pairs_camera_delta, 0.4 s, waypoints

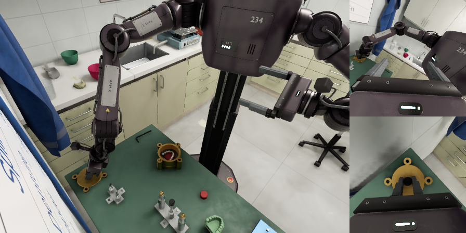R -351 233 809, -50 69 53, -14 -67 73, 23. L 220 -85 547, -78 -39 49, 56 -79 26, 110. Camera 1631, 4 -74 -67

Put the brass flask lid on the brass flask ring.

R: position x=+7 y=-19 z=-14 rotation rx=+0.1 ry=-0.7 rz=-0.7 grip=-23 | L: position x=-1 y=+0 z=+0
